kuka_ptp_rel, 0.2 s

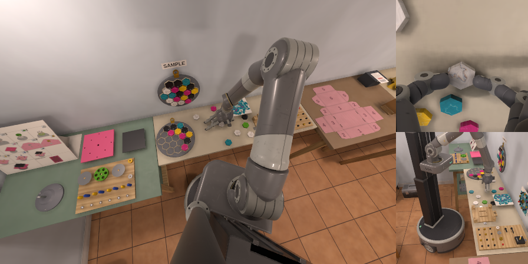R joints -8 49 13 112 -30 25 -86, 514 167 13, -1 2 -100, -48 88 2, 36, tips 0 -32 158, 30 120 161, 0 27 160, -30 116 165. Torso joints 830. Base. Head 19 64. Camera -1 177 878, 41 14 -90, 32 -95 0

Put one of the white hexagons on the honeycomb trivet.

PTP_REL {A1 0.20, A2 -0.47, A3 0.24, A4 0.12, A5 0.01, A6 0.45, A7 -0.25}
GRIP(20.7)
SET_index({index_x 0.0, index_y -4.2, index_z 3.6})
SET_ring({ring_x 0.0, ring_y -0.8, ring_z 1.3})
